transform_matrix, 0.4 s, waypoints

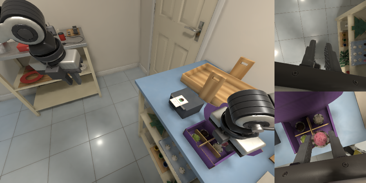R 306 -251 128, 13 -29 -95, -92 -40 0, 35. L 412 260 245, 31 6 -95, 19 -98 0, 20. Base. Camera 121 9 511, 70 8 -71, 11 -99 0
right matrix: 0.382 -0.915 0.128 0.306 -0.868 -0.403 -0.290 -0.251 0.317 0.000 -0.949 0.128; gripper: 0.035
left matrix: 0.933 0.191 0.306 0.412 0.182 -0.982 0.059 0.260 0.312 0.000 -0.950 0.245; gripper: 0.020
base: 0.000 0.000 0.000

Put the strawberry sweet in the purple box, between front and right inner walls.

right matrix: 0.479 -0.864 0.157 0.302 -0.822 -0.504 -0.266 -0.244 0.309 -0.002 -0.951 0.077; gripper: 0.033
left matrix: 0.933 0.191 0.306 0.412 0.182 -0.982 0.059 0.260 0.312 0.001 -0.950 0.245
